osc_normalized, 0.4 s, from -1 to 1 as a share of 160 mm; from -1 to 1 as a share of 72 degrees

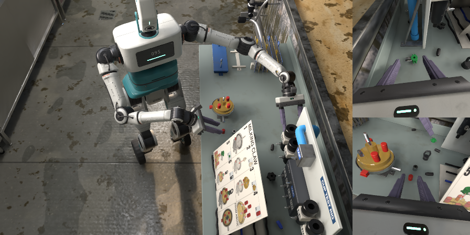R 538 163 51, 19 76 -62, 97 -24 0, 40. L 710 492 60, 73 -20 -65, -27 -96 0, 75. Base. Camera 1321 -347 1327, -58 21 -79, 40 91 -5

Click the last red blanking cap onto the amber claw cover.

[0.026, 0.127, -0.118, 0.000, 0.000, 0.000, 0.37, 0.000, 0.000, 0.000, 0.000, 0.000, 0.000, -0.18, 0.000, 0.000, 0.000]
